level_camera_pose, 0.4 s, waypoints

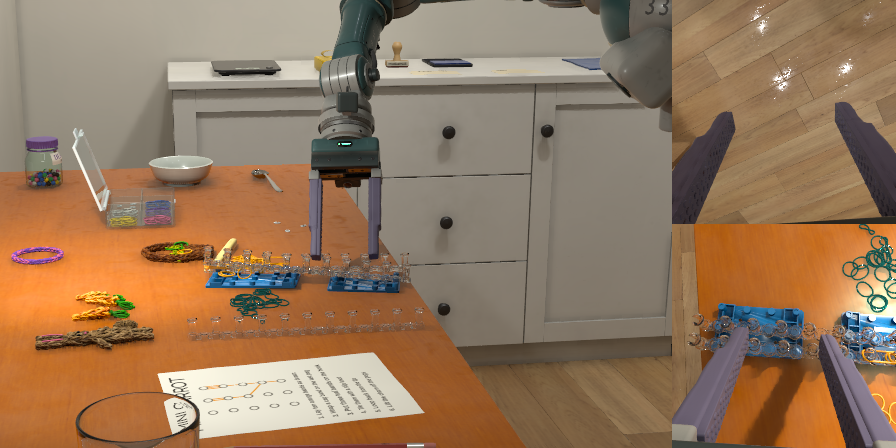R 11 357 1265, -1 78 -62, -100 4 8, 56. L 491 356 958, -5 100 -1, 25 2 97, 80. Camera 396, 0 25 97, 100 0 0
R503589566499578438400504508056 L623589490495600499525502597080

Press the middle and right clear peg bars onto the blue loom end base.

R504590567500578438400505507046
